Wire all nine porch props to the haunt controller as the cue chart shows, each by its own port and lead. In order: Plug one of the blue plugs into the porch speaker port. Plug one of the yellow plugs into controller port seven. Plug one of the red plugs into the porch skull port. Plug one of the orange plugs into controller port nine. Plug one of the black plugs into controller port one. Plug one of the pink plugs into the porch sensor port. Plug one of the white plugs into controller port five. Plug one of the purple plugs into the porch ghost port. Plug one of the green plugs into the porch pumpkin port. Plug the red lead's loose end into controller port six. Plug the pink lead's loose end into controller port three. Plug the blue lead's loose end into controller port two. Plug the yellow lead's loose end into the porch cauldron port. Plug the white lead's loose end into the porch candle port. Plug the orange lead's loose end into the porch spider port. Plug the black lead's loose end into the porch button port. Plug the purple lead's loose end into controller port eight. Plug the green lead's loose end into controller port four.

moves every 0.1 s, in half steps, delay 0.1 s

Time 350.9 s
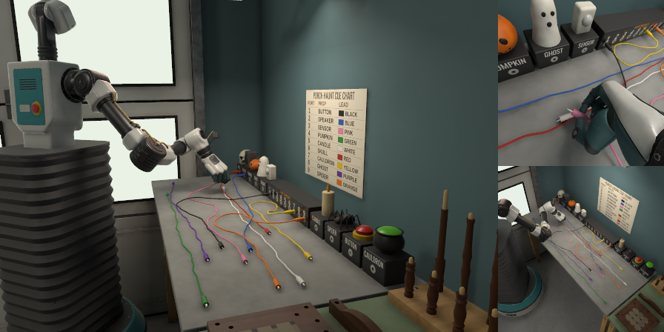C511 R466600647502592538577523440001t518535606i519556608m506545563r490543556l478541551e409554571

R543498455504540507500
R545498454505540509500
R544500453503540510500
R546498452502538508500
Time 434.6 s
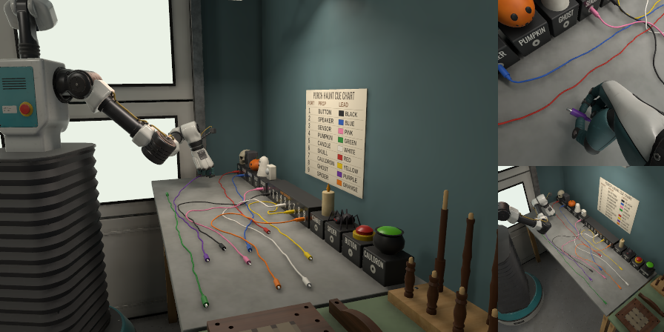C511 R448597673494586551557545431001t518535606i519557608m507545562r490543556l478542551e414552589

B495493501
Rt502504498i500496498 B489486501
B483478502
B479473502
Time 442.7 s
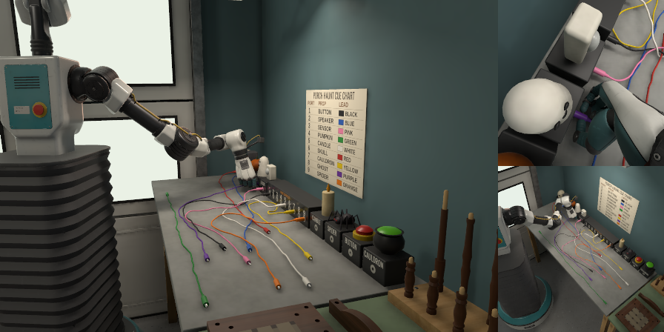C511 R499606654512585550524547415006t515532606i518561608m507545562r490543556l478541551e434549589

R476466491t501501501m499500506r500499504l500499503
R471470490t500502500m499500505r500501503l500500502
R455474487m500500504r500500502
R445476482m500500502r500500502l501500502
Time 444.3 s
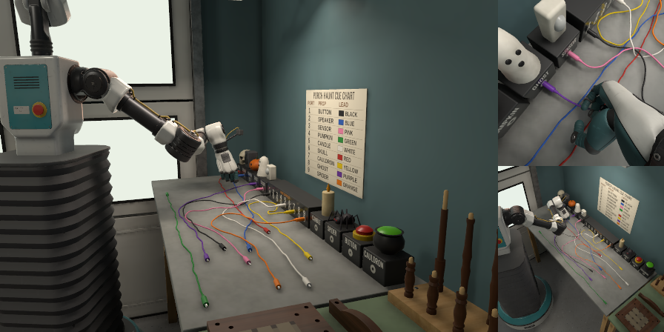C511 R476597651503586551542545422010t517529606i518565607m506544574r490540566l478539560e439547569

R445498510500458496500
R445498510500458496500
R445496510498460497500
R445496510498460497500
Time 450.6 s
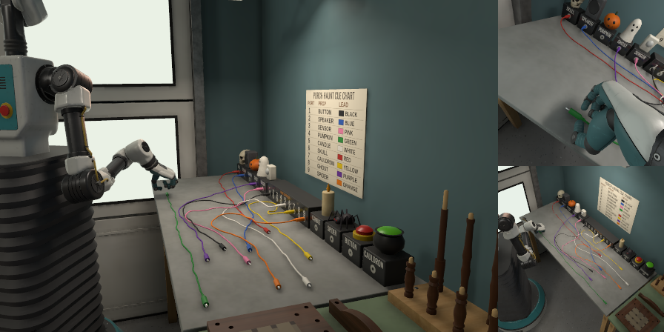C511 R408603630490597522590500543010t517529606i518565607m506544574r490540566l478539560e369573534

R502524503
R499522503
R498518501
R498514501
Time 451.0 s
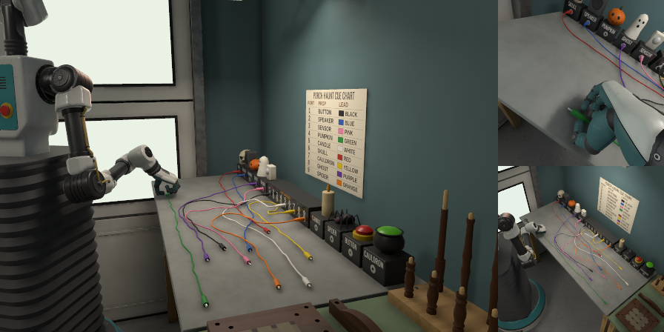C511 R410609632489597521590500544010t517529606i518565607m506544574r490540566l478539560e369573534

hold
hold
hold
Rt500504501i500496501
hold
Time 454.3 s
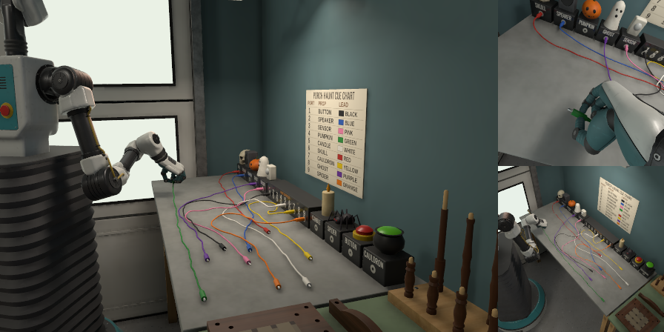C511 R416598639484594530598511518001t518535606i519557608m506545562r490543556l478541551e378574547

R525496530505538516500
R525496530505538516500
R525496530506538517500
R524496528508538516500
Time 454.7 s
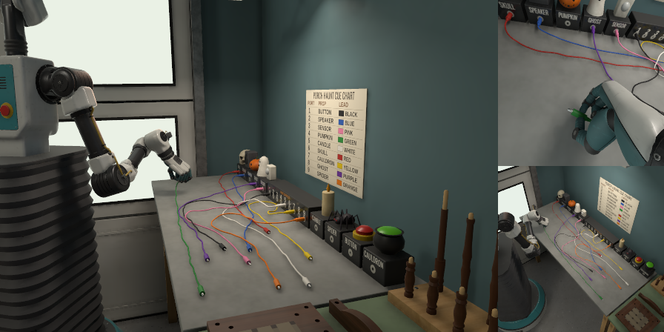C511 R422598646482590539597524490001t518535606i519557608m506545562r490543556l478541551e381574557

R525496527507538515500
R524496528505538516500
R524496528506538517500
R525496530506538517500
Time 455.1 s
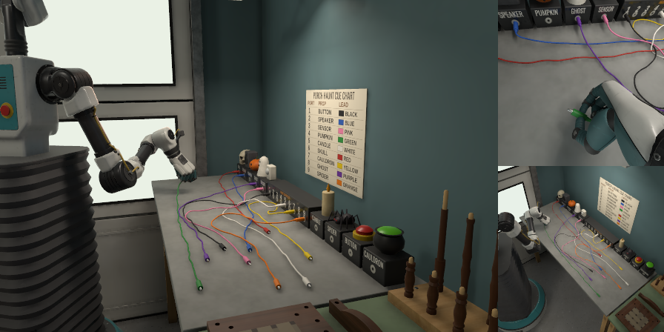C511 R427598651483587547588535467001t518535606i519557608m506545562r490543556l478541551e385572565

R526496528506538517500
R525496530505536516500
R522496524505532513500
R517496520504524511500
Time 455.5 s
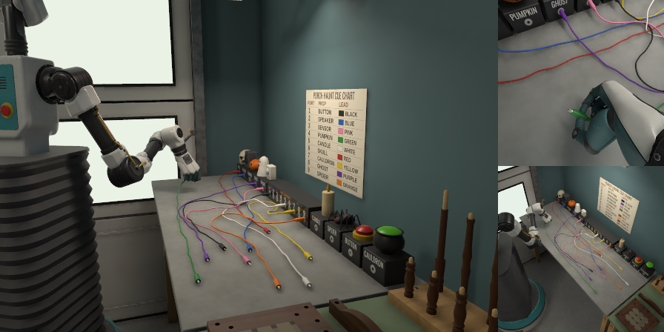C511 R432598657485583553574545450001t518535606i519557608m506545562r490543556l478541551e388570574

R509494511503514505500
R502494503501506502500
R497496499
hold
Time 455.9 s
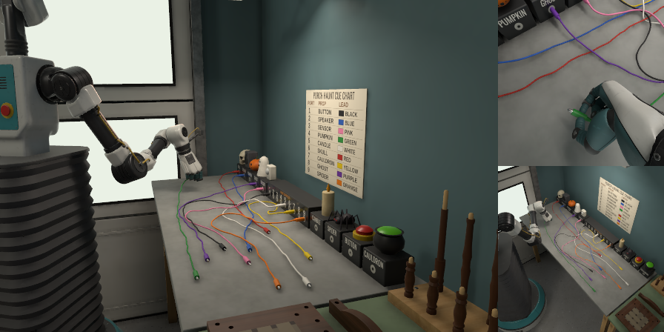C511 R435597661488581557563551441001t518535606i519557608m506545562r490543556l478541551e390568578

hold
hold
hold
R498494497
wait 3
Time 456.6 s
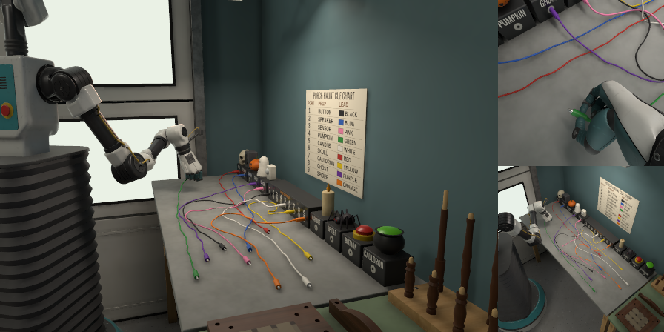C511 R435597660488581557563551441001t518535606i519557608m506545562r490543556l478541551e390568578

hold
B506498496
B516495490
B527491483
B535488478
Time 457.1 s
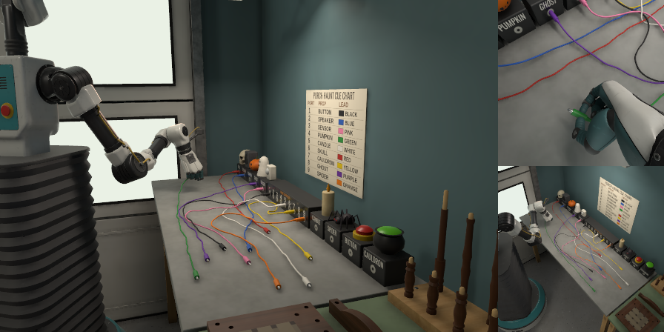C511 R437596660489581558562551441001t518535606i519557608m506545562r490543556l478541551e391568579

R501502506 B541485474
B544485472
B542485473
B537487476
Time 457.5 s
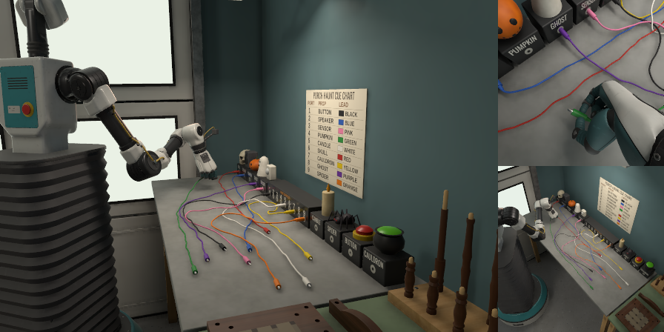C511 R451597665492581558558551437001t518535606i519557608m506545562r490543556l478541551e402568588

B530489481
B520493487
B509497494
hold
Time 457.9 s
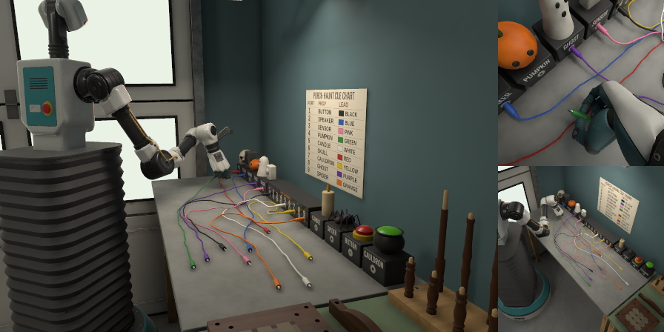C511 R467598669496581559554551433001t518535606i519557608m506545562r490543556l478541551e411568593

hold
hold
hold
hold
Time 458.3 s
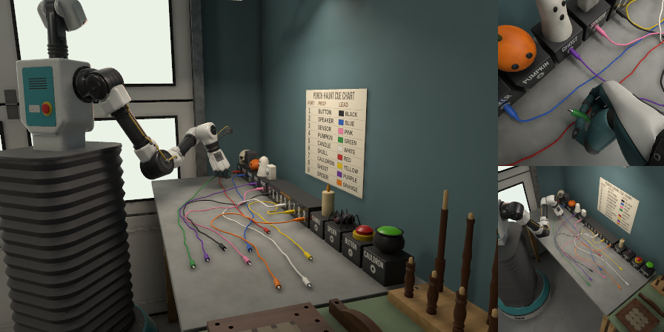C511 R467597669496581559554551433001t518535606i519557608m506545562r490543556l478541551e411568594

hold
hold
hold
hold
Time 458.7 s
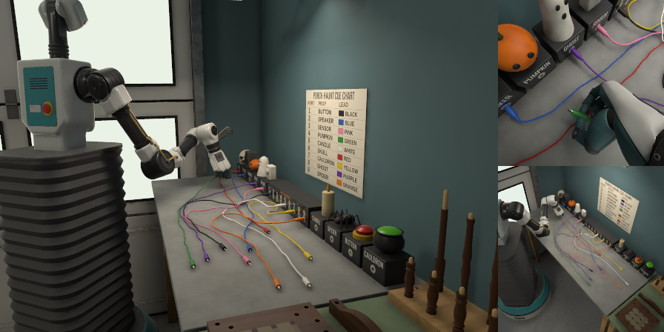C511 R467597669496581559554551433001t518535606i519557608m506545562r490543556l478541551e411568594

hold
R505502501502510503500
R513506506501522506500
R521510508503532510500
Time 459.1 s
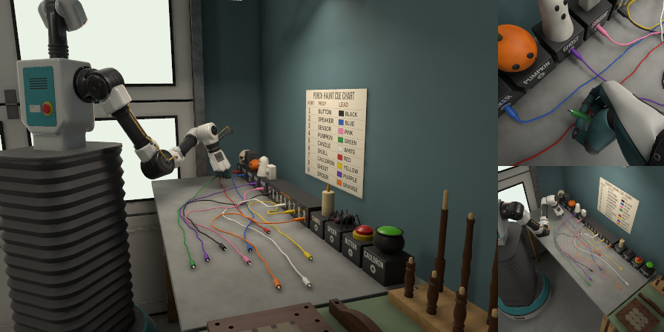C511 R468598669497581559552552432001t518535606i519557608m506545562r490543556l478541551e411568594

R522512510502534511500
R527518510502534511500
R529522510503530510500
R531524509503520505500
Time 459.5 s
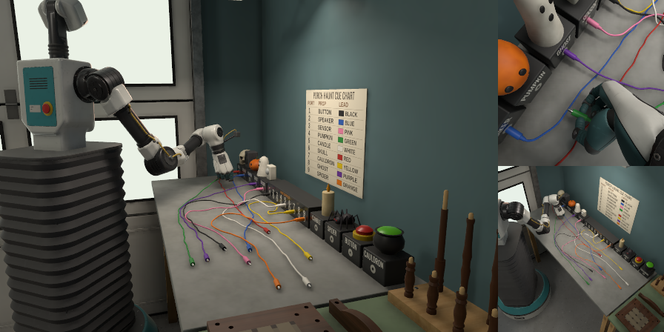C511 R473601671504580560533556424001t518535606i519557608m506545562r490543556l478541551e413565600

R526520508502510503500
R514512503
hold
Rt500505498i501494497
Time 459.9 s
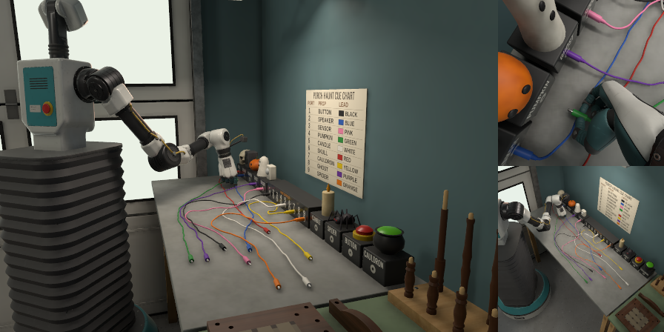C511 R478605673507579560523558422001t518535606i519557608m506545562r490543556l478541551e415563604

hold
hold
R500496500
R515496505
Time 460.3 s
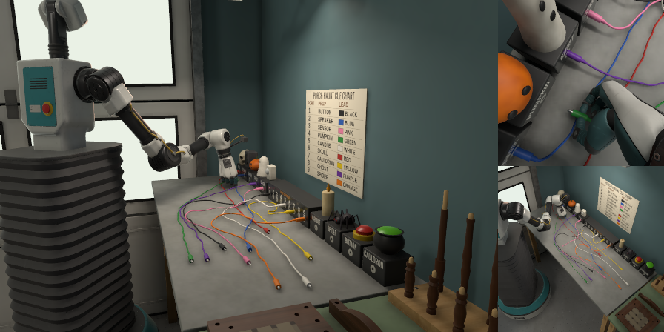C511 R478605673507579560523558422001t517535606i519556608m506545562r490543556l478541551e415563604

R531496509501500497500
R539496511
R537498511
R527496510
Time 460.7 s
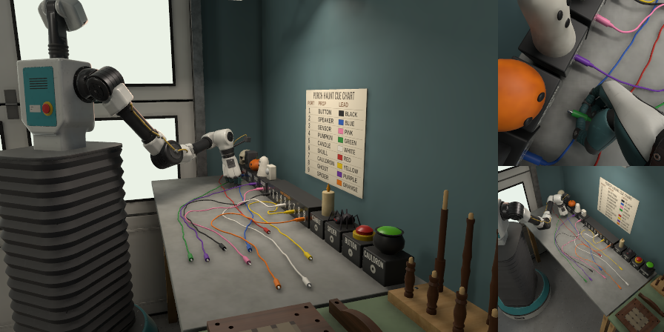C511 R482606674508579561524557422001t517535606i519556608m506545562r490543556l478541551e418560607

R517496506501500497500
R513496502
R513496502
R511496503
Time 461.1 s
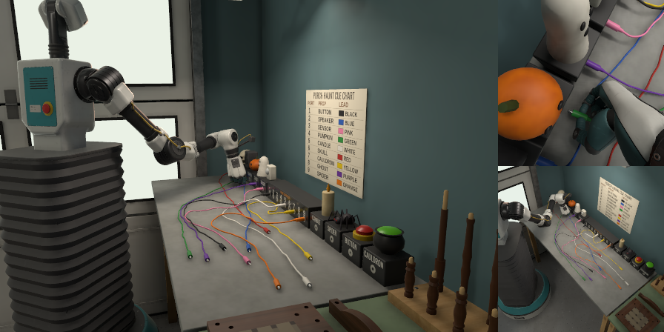C511 R488606676508579561524557422001t517535606i519556608m506545562r490543556l478541551e419558610

R508496502
R505494501500500500500
R505494501
Rt502506498
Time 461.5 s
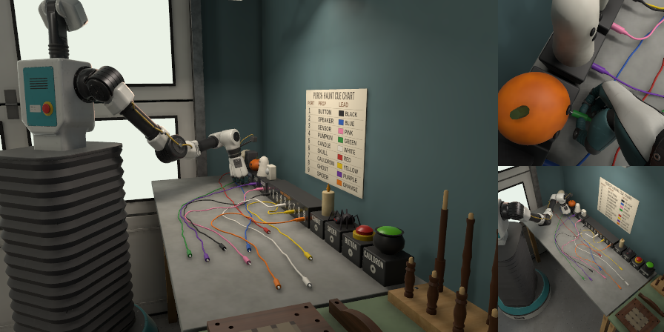C511 R490606677508579561524557422001t516535606i519556608m506545562r490543556l478541551e420556612

R503496501t502507497i501493496
Rt503508497i502492496
Rt503509496i502491495
Rt503510495i502490494
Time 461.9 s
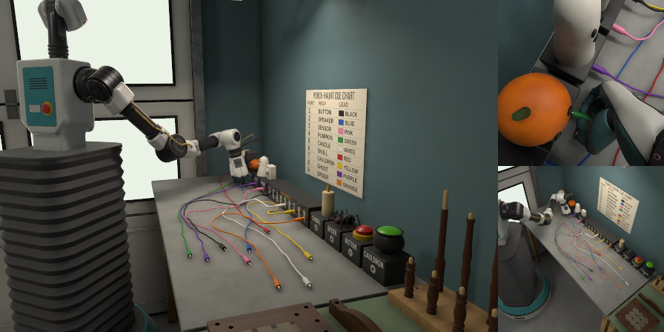C511 R490606677508579561524557422001t516535606i519556607m506545562r490543556l478541551e421556612

Rt503511495i502489494
Ri502489494
R498492501
R497488502i494488492
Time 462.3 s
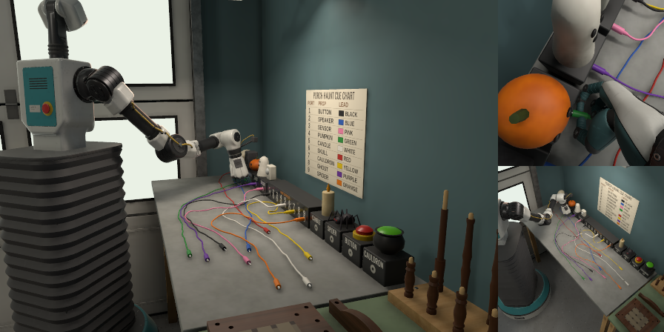C511 R490606676508579560524557422000t516536605i525556608m506545562r490543556l478541551e421556612

hold
R498492501
R500496500t504508496i500489493l500501500
R503498501t504505498i500493496
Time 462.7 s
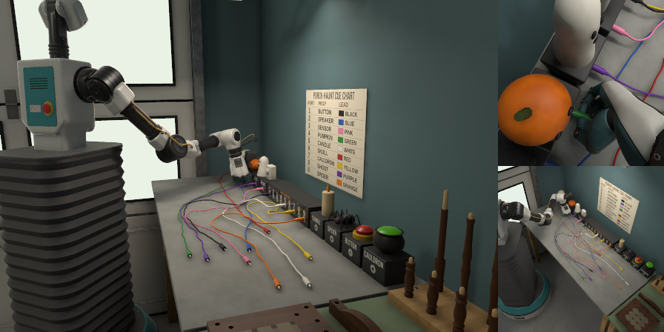C511 R491605677509579561524557422000t516536606i520556608m506545562r490543556l478541551e421556612

R504496500t504504499i500494497
Rt504505498
hold
Rt503507497i501493495
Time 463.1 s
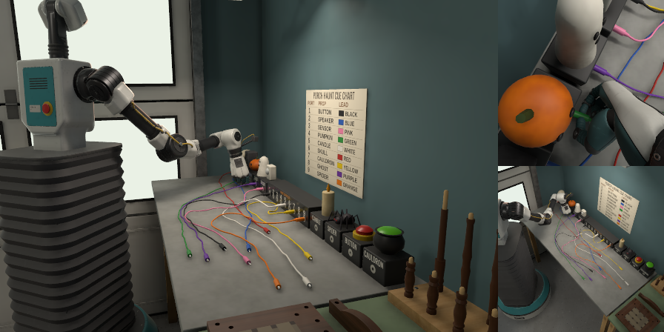C511 R491606677508579561524557422001t517535606i518556608m506545562r490543555l478542551e421555612

Rt503508497i502492495
Rt503509496i502491494
Rt504513494i503488492m500500501r500500501
Rt504520488i504481486l501499501
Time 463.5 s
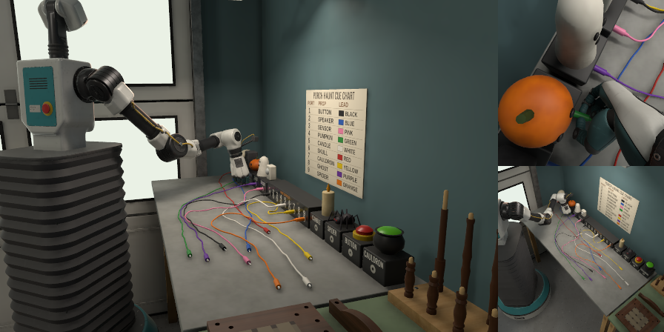C511 R491606677508579561525557422001t517535606i519556608m506545562r490543555l478542551e421555612

R501496502t505525484i505478483
R504494502500504500500
R505492504500508500500i505478483r500500499l500500499
R508492505500510500500
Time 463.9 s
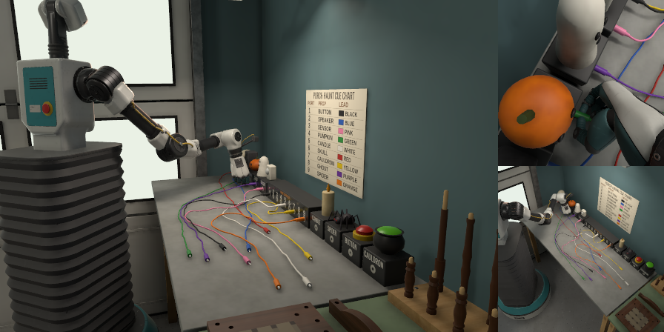C511 R491606677509579561524557422000t516536605i519556607m506545563r490543557l478541552e421555613

R510492505500510500500m500500499
R510488505
hold
R509488507
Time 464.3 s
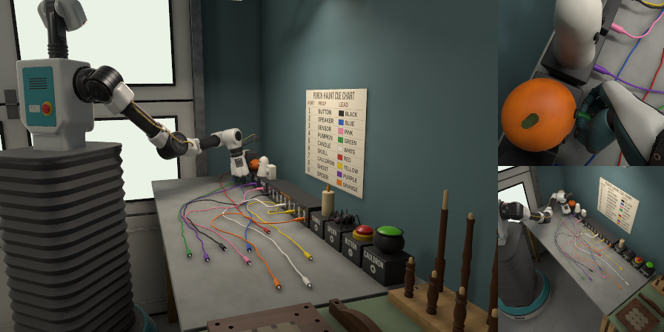C511 R492606677512579560519557420000t516537605i519556607m506545563r490543556l478541551e421554615

R509490507
R510494505
R508494502
R507492500501500497500
